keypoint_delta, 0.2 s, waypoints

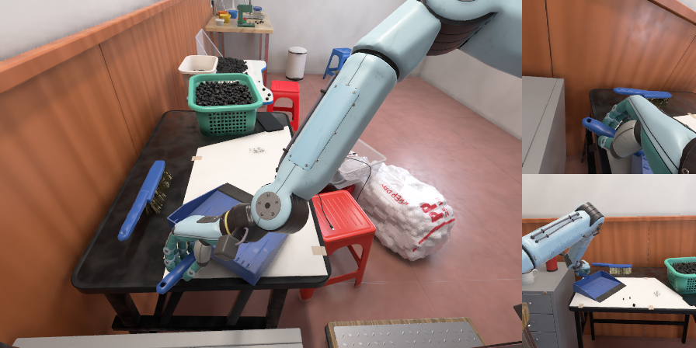R -136 443 246, -37 89 -28, -85 -20 48, 16, tips 15 29 124, 21 61 126, 4 59 125, -13 57 122, -28 57 109. Camera 497, 3 64 77, 100 -4 0

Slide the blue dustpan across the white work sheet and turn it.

R500500500488498507512503494t499508498i500496499m500498499r500498499l500498499
